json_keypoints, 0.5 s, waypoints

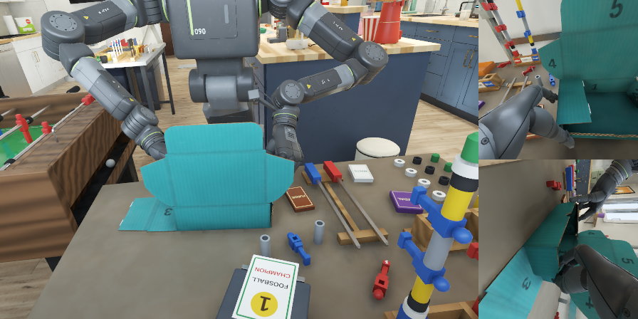R 538 -23 51, 73 6 -68, -7 100 1, 0, tips 16 43 123, 27 54 126, 4 35 114, -10 43 56, -22 41 51. L 457 182 60, 22 -43 -88, -89 -45 -1, 84, tips 16 1 126, 21 -98 126, 6 -98 126, -10 -40 63, -21 -39 57. Base. Camera 1056 201 450, -87 -12 -48, -11 99 -5
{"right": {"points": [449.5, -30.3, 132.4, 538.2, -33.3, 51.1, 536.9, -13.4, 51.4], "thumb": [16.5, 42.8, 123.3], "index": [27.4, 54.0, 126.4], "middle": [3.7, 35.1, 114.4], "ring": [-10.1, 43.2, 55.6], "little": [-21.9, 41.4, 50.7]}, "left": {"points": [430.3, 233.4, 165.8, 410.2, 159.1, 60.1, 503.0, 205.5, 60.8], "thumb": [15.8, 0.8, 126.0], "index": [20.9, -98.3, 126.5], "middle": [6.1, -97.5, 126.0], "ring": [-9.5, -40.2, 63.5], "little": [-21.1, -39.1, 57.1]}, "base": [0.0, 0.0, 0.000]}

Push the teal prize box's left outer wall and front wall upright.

{"right": {"points": [449.1, -29.7, 124.3, 536.1, -33.1, 41.1, 534.6, -13.2, 41.1], "thumb": [20.0, 73.3, 106.3], "index": [18.3, 33.9, 116.6], "middle": [4.7, 38.3, 117.3], "ring": [-10.0, 42.8, 55.6], "little": [-21.2, 40.6, 51.4]}, "left": {"points": [439.1, 234.2, 163.8, 422.5, 162.5, 58.4, 505.8, 202.3, 58.6], "thumb": [15.1, -7.5, 126.6], "index": [23.3, -95.6, 127.0], "middle": [6.1, -94.5, 125.9], "ring": [-9.5, -40.2, 58.7], "little": [-20.8, -39.9, 52.8]}}
